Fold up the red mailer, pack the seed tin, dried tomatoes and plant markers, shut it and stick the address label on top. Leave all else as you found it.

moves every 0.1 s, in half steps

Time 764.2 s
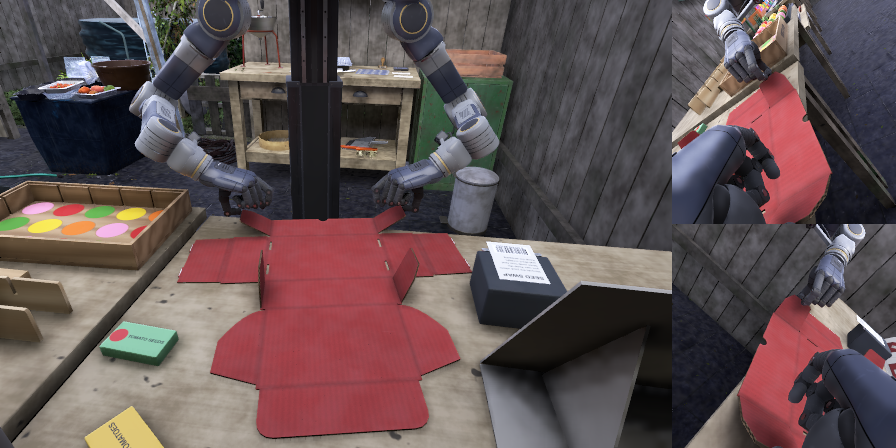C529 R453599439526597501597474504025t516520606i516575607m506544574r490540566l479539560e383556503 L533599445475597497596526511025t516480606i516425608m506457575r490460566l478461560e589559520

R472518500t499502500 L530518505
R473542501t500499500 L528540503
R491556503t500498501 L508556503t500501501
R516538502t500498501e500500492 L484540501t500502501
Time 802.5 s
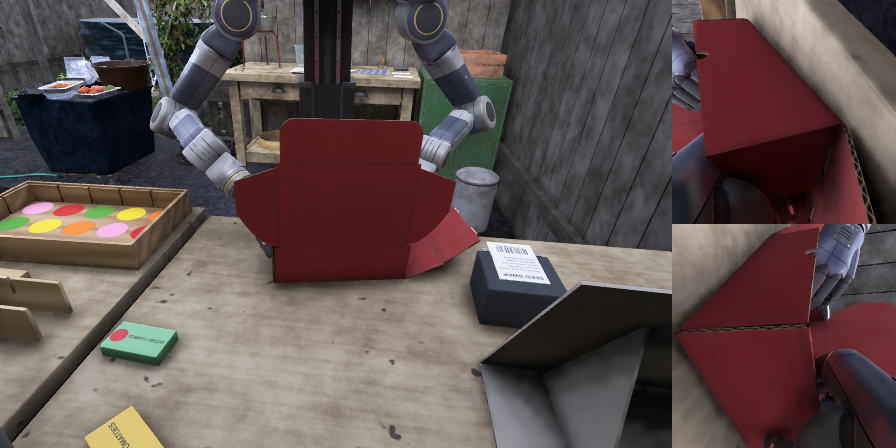C529 R473598400515572432599490511015t516533623i523565626m504563625r488561622l473560609e397563494 L528603410510562423599496510000t514457623i521444626m504447625r489449620l472451609e593562513

hold
hold
hold
R494498497500502492500
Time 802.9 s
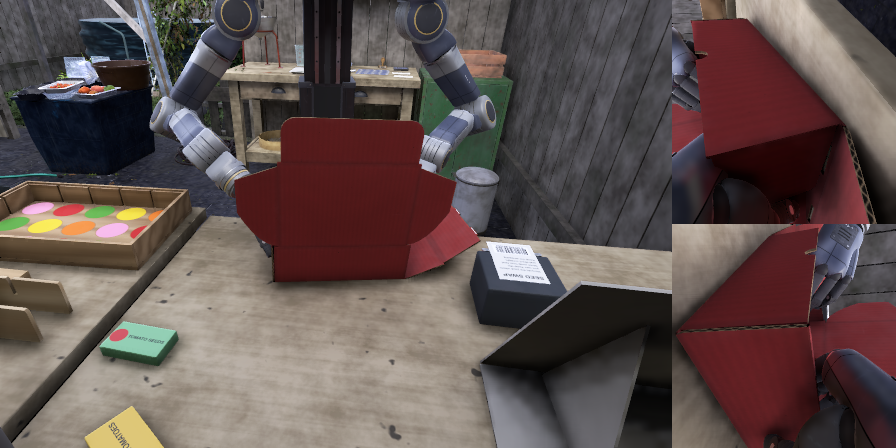C529 R473597400515572432599489511015t516533623i523564626m504563625r488561622l473560609e397563494 L528603410510562422599497510000t514457623i521444626m504447625r489449620l472451609e594562513

R493500496500502483500i497476490m500487494
R493500498500502480500
R494500497502502482500l500498499
R496498499502500482500t506529487i496479491r501493498
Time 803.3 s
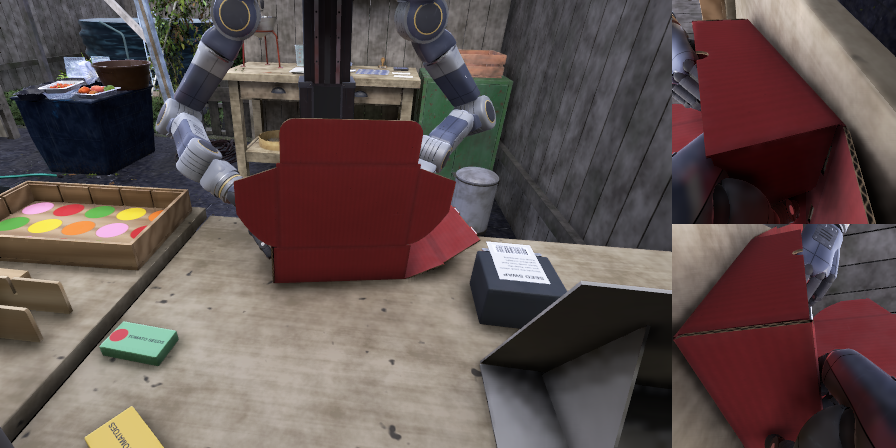C529 R472598400524570433597477510012t515534623i523560625m504561624r488562622l472562609e399564497 L528603410510563423599496510000t515457623i521444626m504447625r489449620l472451609e593562513

R496498499502500479500i497482492l501496499
R499498499502502479500i498485493r501493497
R499498499502502479500e520512512
R499496499502502484500i499488494m501491495l502493498 Lt507465479i499515494m501512494l501501499
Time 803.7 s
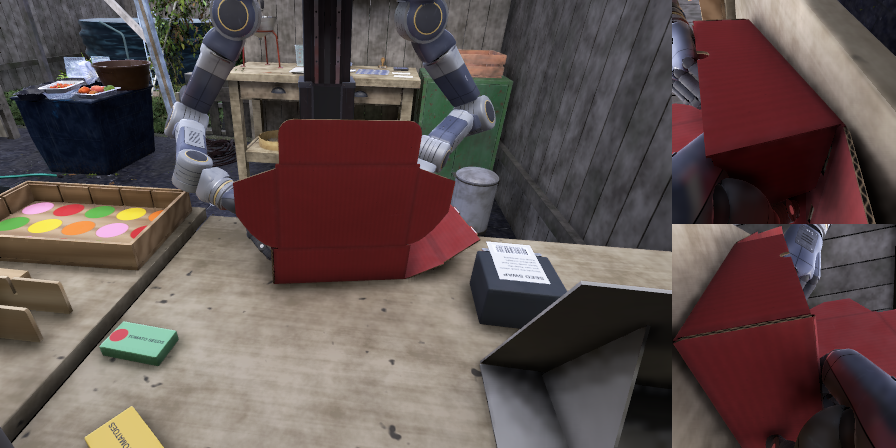C529 R472598400533567434593465511010t514534623i521557624m504560624r488563622l472566610e403567499 L528603410510563423599496510000t515457623i521444626m503447625r489449620l472451609e593562513

R499496499
hold
R499498499
Rt508528488i499489495l501493498
R499496499
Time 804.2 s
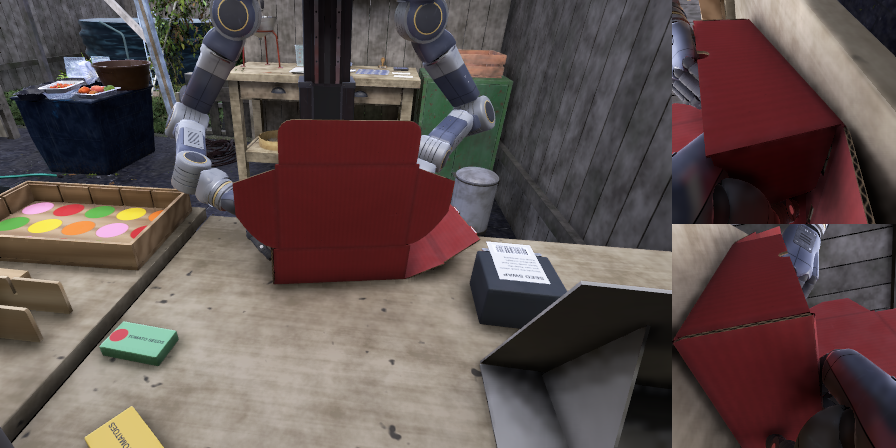C529 R472598400533567434593465510010t514534623i521557624m505560624r488563622l473567609e403567499 L528603410510563423599496510000t514457623i522444626m502447625r488449620l472450609e593562513

hold
hold
Rm499490495l502494499
R500500500500502500500t507521492i499493497m499492496r500492497l502496499
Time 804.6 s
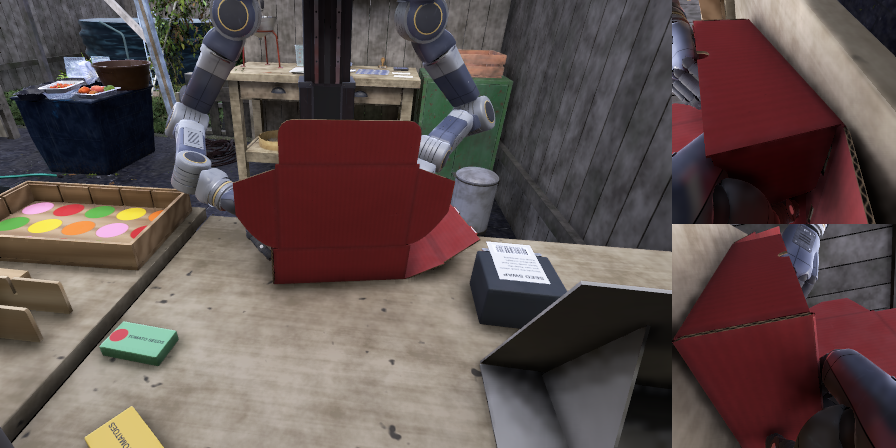C529 R472598400533567434593465510009t514534623i521557624m505560624r488564622l473567609e403567499 L528603410510563423599496510000t515457623i522444626m502447625r488449620l472450609e593562513

R501508499500502511500t507516495i499495499m499493497r500493497l502497500
R503512500498502521500t507512497i499497499m500494497l502495499
R504514501498502524500t505509497i499498499m500495497r500495498l501497499
R504518501498502524500t504508498r500496499
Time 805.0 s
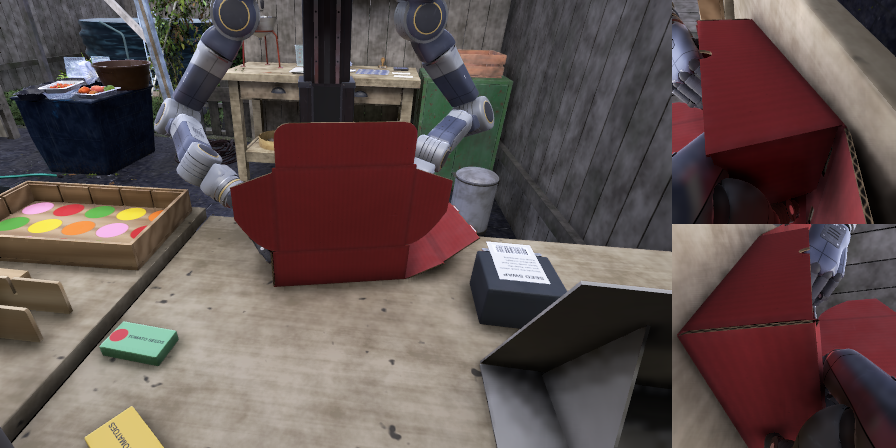C529 R472600400521570432598481510010t515535623i520559624m504560623r488561621l474563608e399564496 L528603410511563423599496510000t514457623i522444626m502447625r488449620l472450609e593562513

R504524501498500527500t504506498i500498499m501496498r500497499
R504524501498500521500l499503501
R503522500501500510500t504505499i500498500 Lm503513493r500503499
Rm500497499
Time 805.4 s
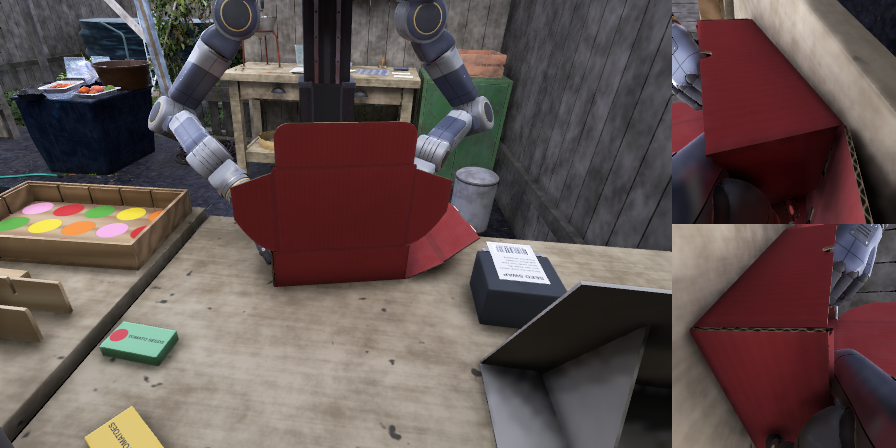C529 R472601400512571430599492510010t514534623i520559624m504559623r488559620l473566609e397562493 L528603410511563423599496510000t514457623i522444626m501447625r488449620l472450609e593562513

R500516500t504505499i500498500m500498500r500500501
hold
Rt506515496i500493498m500495499r500499500
R497510500504500499500t507526490i500486495m500492497r501496498l500499500
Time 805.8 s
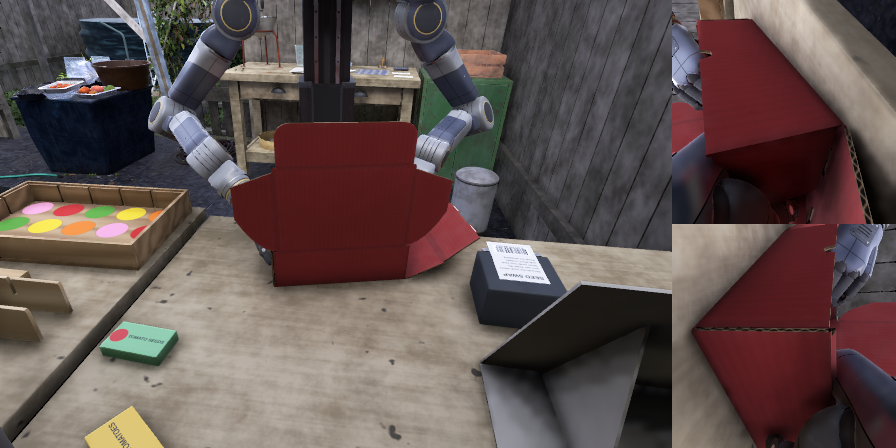C529 R472602400512571430599492510010t514534623i520559625m504559623r488560621l473566609e397562493 L528603410511563423599496510000t514457623i522444626m501447625r488449620l472450609e593562513

R497510500503500494500t507529487i500485494m500491496r501495498
R497510500503500492500t507530486i499483493m501489495
R497508500503500489500i499483493l500499500 Li498516493m504514492l500502499
R497508500503498486500r500495498l500499500e503502506
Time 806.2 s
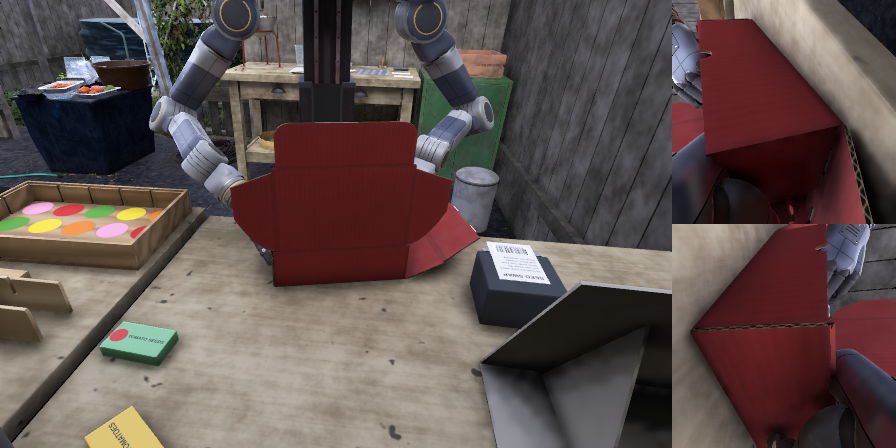C529 R472602400517571431598485509005t514536622i520556624m505558623r488560621l473565609e397563494 L528603410511563423599496510000t514457623i522444626m502447625r488449620l472450609e593562513

R499506501503498486500t508528487i500487495m500490496
R499506501502498484500
R499504501502498487500
hold
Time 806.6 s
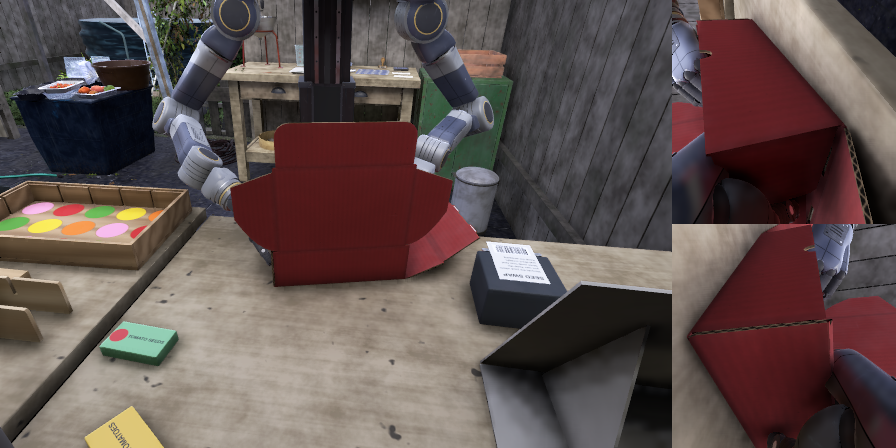C529 R472602400522570432597478509004t513536623i519554623m504557623r488560621l473565609e398563496 L528603410511563423599496510000t514457623i522444626m502447625r488449620l472450609e593562513

R500504500500498494500i501491496r500494498l500498500
hold
hold
R500510500500496503500
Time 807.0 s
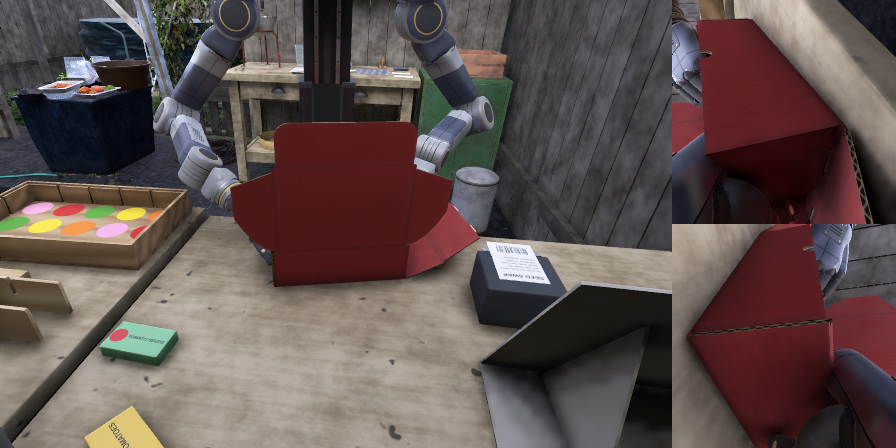C529 R472602400522570432597478508004t513536623i521554623m504557623r487560621l473565609e398564496 L528603410511563423599496510000t514457623i522444626m502447625r488449620l472450609e593562513

R503514500500496511500t510529487r501493497l499497499
R504520501500498514500
R504524501500498514500
R507528502500496514500t506529485i499487494m501494498r500498499l501499500e495496483
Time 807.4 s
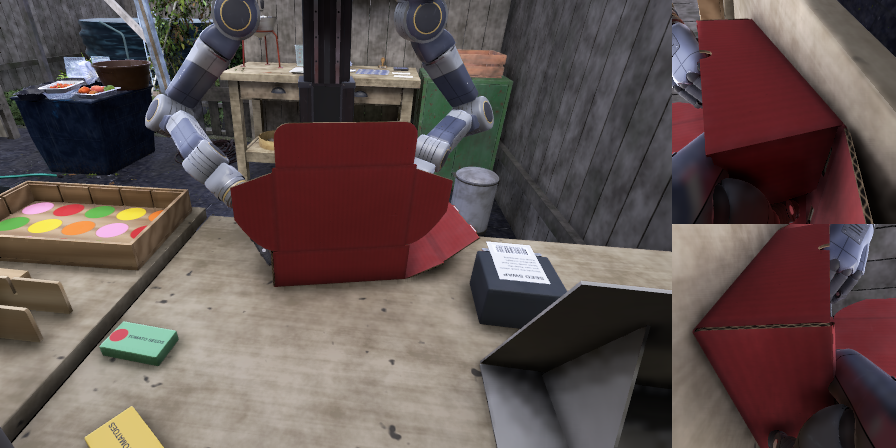C529 R472602400514571431599489509004t513538622i521555624m504557623r488559620l472563609e395561493 L528603410511563423599496510000t514457623i522444626m502447625r488449620l472450609e593562513

R508530500500498514500e497496483
R507530502500498511500e502502490
Re506506497
hold
